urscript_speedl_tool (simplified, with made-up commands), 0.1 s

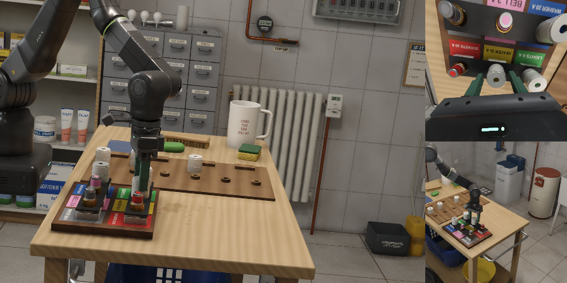R -116 512 1592, 0 100 0, -25 0 97, 58. Base. Camera 1447, 3 24 97, 99 -10 0

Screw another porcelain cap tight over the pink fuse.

speedl(in_tool([-0.009, -0.004, -0.069, 0.00, 0.00, 0.00]), a=5)
rq_move(120)
set_base([0.000, 0.000, 0.00])
